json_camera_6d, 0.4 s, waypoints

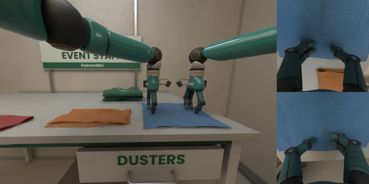R 256 78 434, 0 99 17, -1 -17 99, 39, tips 0 -28 145, 12 27 147, -12 28 147. L 64 78 432, 0 99 17, 1 17 -99, 38, tips 0 28 146, 12 -27 147, -12 -27 147. Base. Head 0 9. Camera 959, 0 -99 -15
{"right": {"position": [0.256, 0.078, 0.434], "rotation": [-1.000, -0.001, -0.007, -0.007, -0.165, 0.986], "gripper": 0.039, "thumb": [0.000, -0.028, 0.145], "index": [0.012, 0.027, 0.147], "middle": [-0.012, 0.028, 0.147]}, "left": {"position": [0.064, 0.078, 0.432], "rotation": [1.000, -0.003, 0.007, 0.007, 0.166, -0.986], "gripper": 0.038, "thumb": [0.000, 0.028, 0.146], "index": [0.012, -0.027, 0.147], "middle": [-0.012, -0.027, 0.147]}, "base": [0.000, 0.000, 0.000], "head": [-0.001, 0.150]}

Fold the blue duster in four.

{"right": {"position": [0.256, 0.080, 0.435], "rotation": [-1.000, -0.001, -0.007, -0.007, -0.167, 0.986], "gripper": 0.021, "thumb": [0.000, -0.016, 0.142], "index": [0.012, 0.017, 0.145], "middle": [-0.012, 0.017, 0.145]}, "left": {"position": [0.065, 0.080, 0.433], "rotation": [1.000, -0.003, 0.007, 0.007, 0.159, -0.987], "gripper": 0.023, "thumb": [0.000, 0.018, 0.143], "index": [0.012, -0.019, 0.145], "middle": [-0.012, -0.019, 0.145]}, "base": [0.000, 0.000, 0.000], "head": [-0.003, 0.150]}
